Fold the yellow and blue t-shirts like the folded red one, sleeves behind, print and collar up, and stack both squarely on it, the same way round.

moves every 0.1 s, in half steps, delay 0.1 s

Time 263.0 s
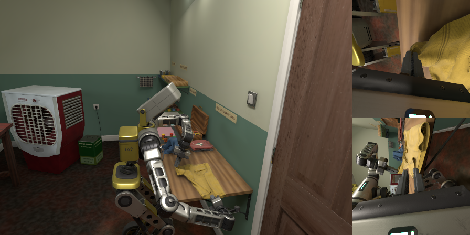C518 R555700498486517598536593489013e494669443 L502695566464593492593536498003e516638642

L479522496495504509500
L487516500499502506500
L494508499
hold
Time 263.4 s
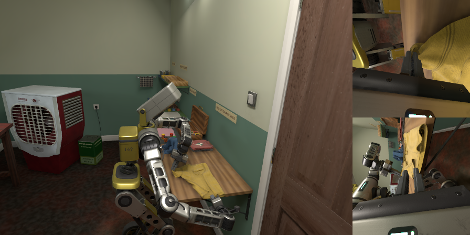C518 R555700498486517598536593489013e494669443 L498699566459591491591541494003e516642642

L500500500
hold
hold
hold
L504496500e502488501
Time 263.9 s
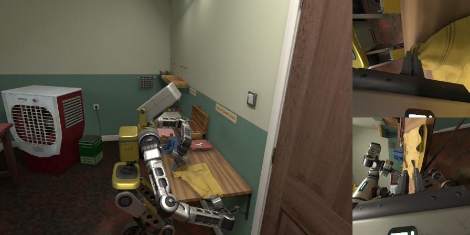C518 R555700498486517598536593489013e494669443 L498699566459591492591541495003e516642642

L508490502501498498500e502484501
L514484503501496494500
L521480504502496492500
L527474505505496491500
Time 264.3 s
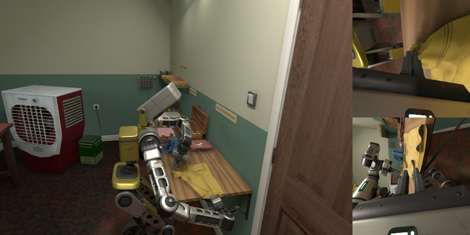C518 R555700498486517598536593489013e494669443 L499697566461592491592539496003e516639642

L530472507506494489500
L534472509506492489500
L534472509506492489500
L535472507506494489500
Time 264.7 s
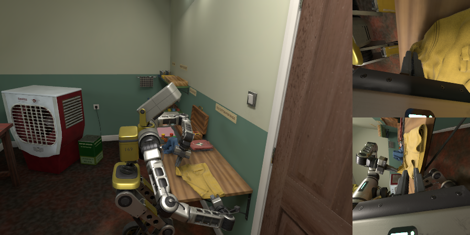C518 R555700498486517598536593489013e494669443 L506692567469595493595532501003e516634643

L535474507505496491500
L535474507503500495500
L536472509503502499500
L537472508503502499500
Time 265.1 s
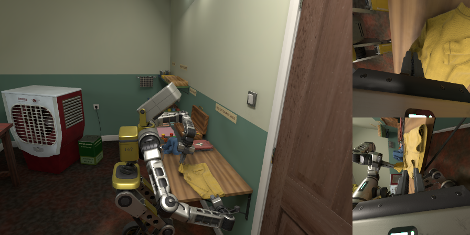C518 R555700498486517598536593489013e494669443 L513686569475597495597526505003e516629643

L537474508503504499500
L534478509504504500500
L534484509504504502500
L532494508502504505500
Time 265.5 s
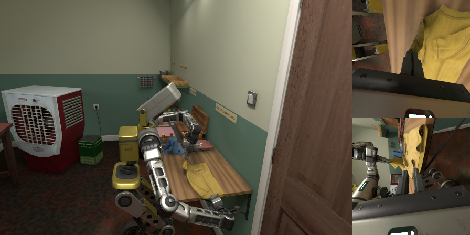C518 R555700498486517598536593489013e494669443 L521680571474597498597526503003e517626642

L529502506501506507500
L525510504500508509500
L522516505501510512500
L522522505501510512500
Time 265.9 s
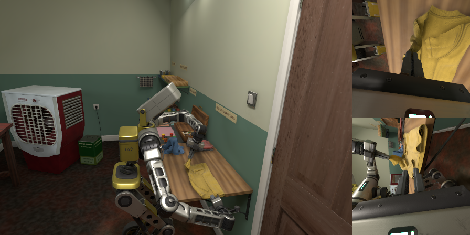C518 R555700498486517598536593489013e494669443 L528680572468595500595532498003e518628638

L524526506502508510500
L522530505502508510500
L522530505501510512500
L522530505501510512500
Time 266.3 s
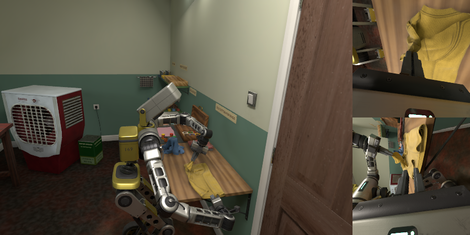C518 R555700498486517598536593489013e494669443 L532685573461592503592539493003e519631635

L524528506501510512500
L525526504501508512500
L527526505502508510500
L529526506502508510500
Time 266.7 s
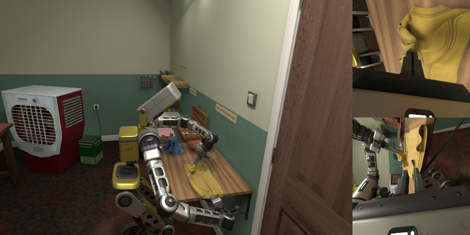C518 R555700498486517598536593489013e494669443 L538691574453588506587547487003e521636629

L529526506502508510500
L530526507500508509500
L530526507501508507500
L526524507503506508500
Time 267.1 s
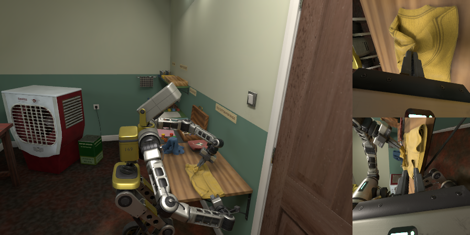C518 R555700498486517598536593489013e494669443 L544697575447584510583554483003e522639620

L522520505501506507500
L519514503500504504500
L514510503501502503500
L506506501502502501500
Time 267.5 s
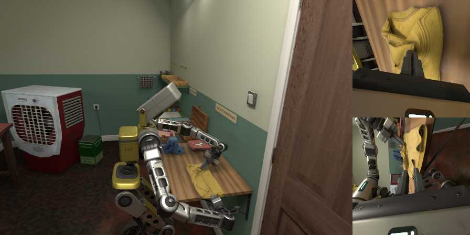C518 R555700498486517598536593489013e494669443 L549701577443581512579558480003e522643610

L502502501
hold
hold
hold
R502498501500498496500
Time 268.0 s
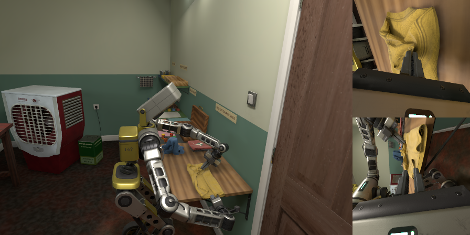C518 R555700498486517598536593489013e494669443 L550702577443581513578559480003e522643607

R501498503503496490504
R501496507504494484500
R502494510504490479505
R503494513505488473500
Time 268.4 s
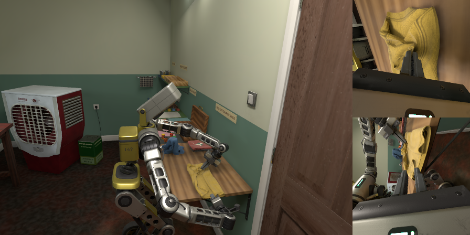C518 R555700499484517597544589492019e494669444 L550702577443581513578559480003e522643607

R502496514507486470504
R501494516506486467500
R501494516506486467503
R498496517508484468500
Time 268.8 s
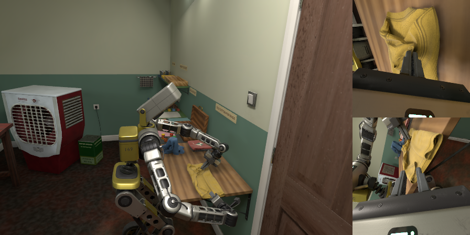C518 R555698502478517596564577501026e497671447 L550702577443581513578559480003e522643607

R497498519508484468504
R497498519506486467500
R495500518506486467503
R495500518508486468500
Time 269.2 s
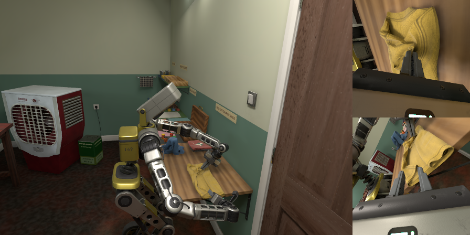C518 R555698506472518594580559513033e499674449 L550702577443581513578559480003e522643607

R496500521507486470500
R493500523508484471500
R490502524510482472500
R489502526512480472500
